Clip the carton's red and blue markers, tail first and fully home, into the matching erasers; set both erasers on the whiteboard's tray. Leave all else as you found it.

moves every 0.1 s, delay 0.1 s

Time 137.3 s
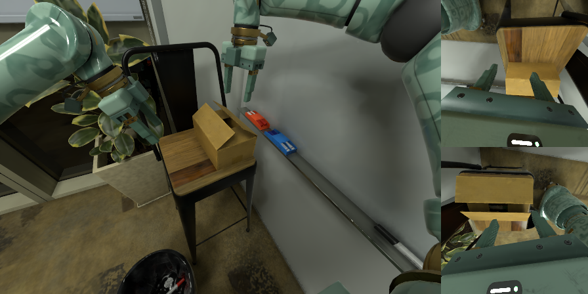C543 R514549357493600494567500426070e571504312 L460562328537593508480500598070e403536267 E480543

hold
hold
hold
hold
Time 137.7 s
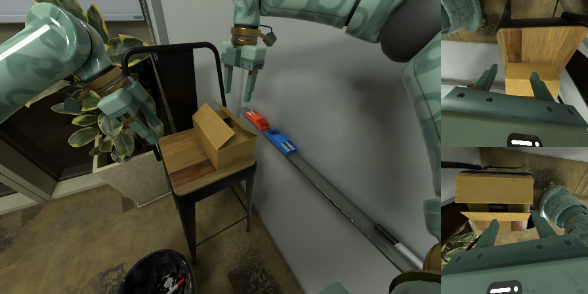C543 R514550357493600494567500426070e571504312 L459562328537593507480500598070e403536267 E480543

hold
hold
hold
hold
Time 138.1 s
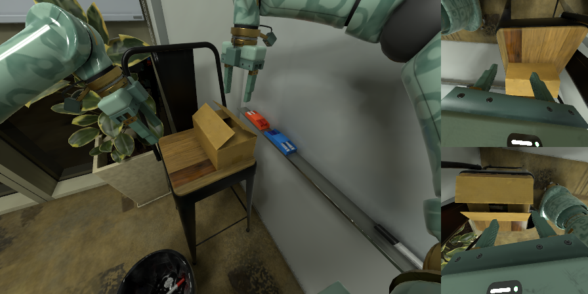C543 R514550357493600494567500426070e571504312 L459562328537593507480500598070e403536267 E479543

hold
hold
hold
hold
hold
L500499499
done
